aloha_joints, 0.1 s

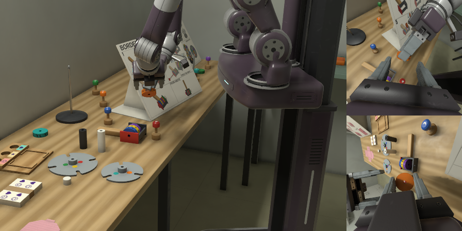R joints 4 14 43 119 116 44 -106, 392 -71 144, 39 60 -70, -6 -74 -67, 49. L joints -6 26 25 109 74 50 34, 391 -13 182, -5 -73 -68, -100 0 7, 68. Torso joints 694. Base. Camera 461 1453 643, -10 -93 -36, -100 9 2
[-0.113, 0.448, 0.430, 1.895, 1.285, 0.867, 0.589, 0.73, 0.065, 0.253, 0.742, 2.082, 2.027, 0.769, -1.854, 0.52, 0.694, 0.000, 0.000, 0.000]

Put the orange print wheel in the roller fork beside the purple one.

[-0.121, 0.458, 0.436, 1.887, 1.301, 0.870, 0.581, 0.73, 0.065, 0.253, 0.742, 2.082, 2.027, 0.769, -1.854, 0.48, 0.694, 0.000, 0.000, 0.000]
